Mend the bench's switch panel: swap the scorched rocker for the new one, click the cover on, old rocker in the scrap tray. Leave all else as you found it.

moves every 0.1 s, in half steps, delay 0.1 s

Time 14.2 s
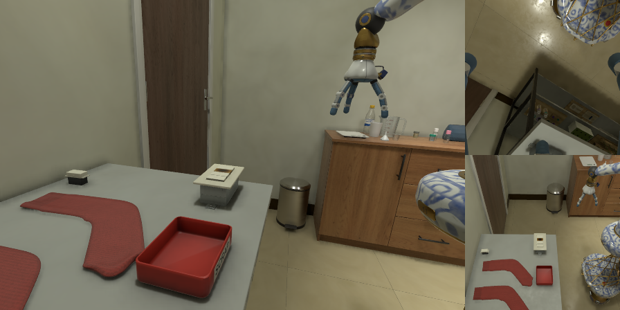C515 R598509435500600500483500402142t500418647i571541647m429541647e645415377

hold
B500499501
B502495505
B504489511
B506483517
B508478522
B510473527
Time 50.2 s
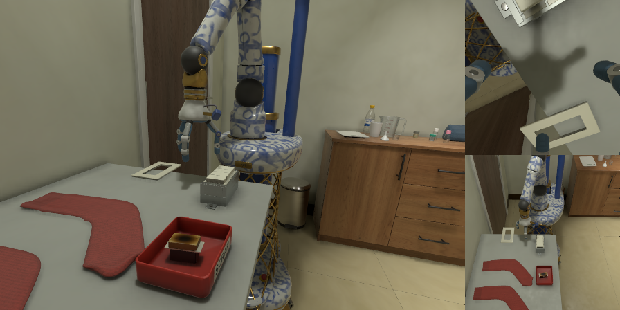C515 R474542417500600499405500469118t500433647i557534647m442534647e509418457

R417500580501434502500
R415500581501434502500
R417506580502432501500
R429528571502434501500
R441550556502438501500
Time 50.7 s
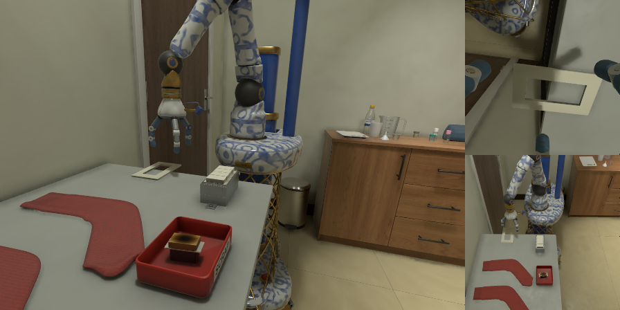C515 R453542439500600499440500420119t500433647i558534646m441534646e501418461

R462560534502452501500
R485556515501468502500
R497534503501482502500
hold
R500500500500500500500
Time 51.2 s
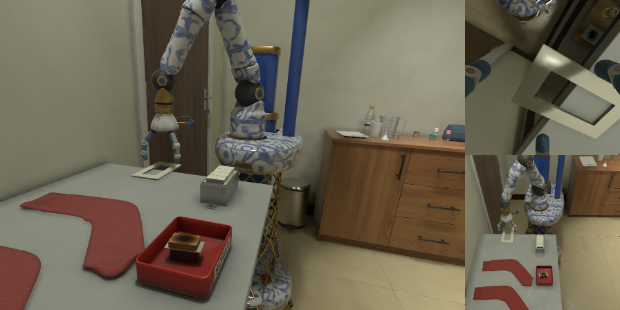C515 R444555447500600500475500403119t500433647i558534646m441534646e487424456

hold
hold
R500518500
R502536499e475518478
R500538500
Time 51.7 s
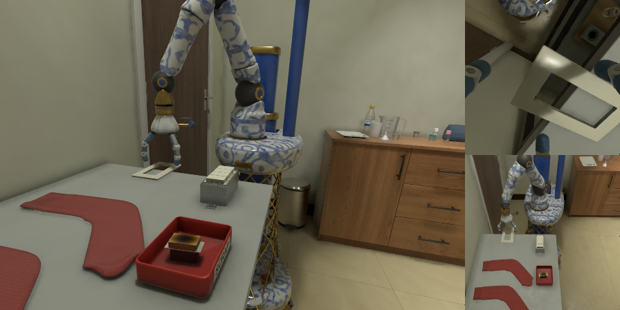C515 R444558447500600500475500403119t500433647i558534646m441534646e486424455

R500528500
R501514502
hold
hold
hold
Rt500503500i497498500m503498500
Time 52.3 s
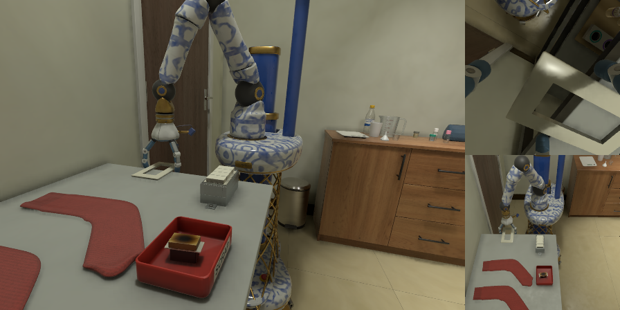C515 R444563447500600500475500403119t500433647i558534646m441534646e481427452

Rt500509500i492496500m508495500
Rt500512500i489494500m511494500
Ri489494500m511494500
Rt500506500i500500501m501500500
Rt500504500i500501500
Rt500504500i500502500
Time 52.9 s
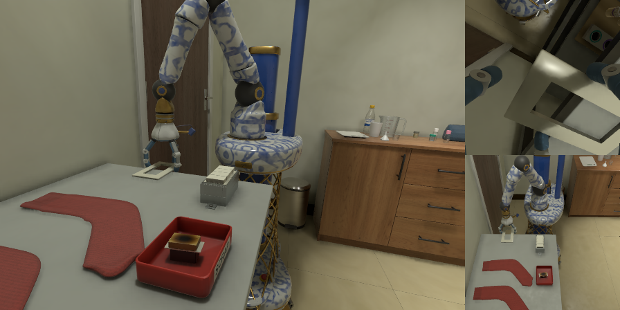C515 R444563447500600500475500403100t500445647i552529646m448529646e481427452

Rt500506500m500501500
Rt500507500
Rt500506500
Rt500504500
Rt500508500
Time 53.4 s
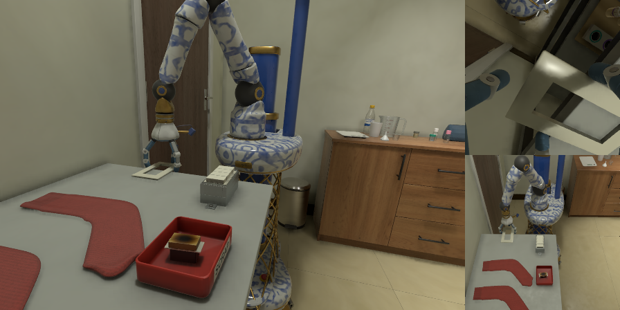C515 R444563447500600500475500403097t500454647i553531646m447530646e481427452

Rt500511500
Rt500511500
Rt500508500i499499500m502499500
Rt500501499i493496501m508496501
Rt500505497i484491500m516491500
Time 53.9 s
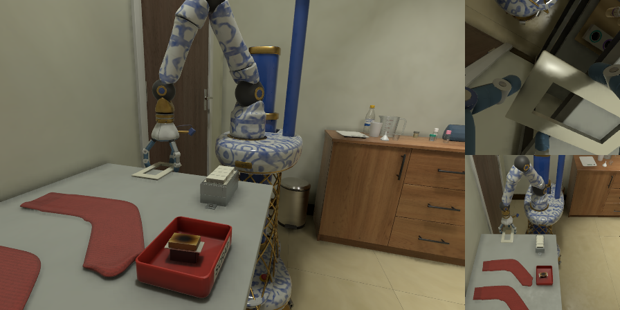C515 R444563447500600500475500403089t500466647i553531646m447530646e481427452

Rt500510496i476487499m524487499
Rt500511496i475488498m524488498
Rm524490498
hold
Rm524491498
hold
Ri476491498
hold
R500498500
R500484500
R500466500
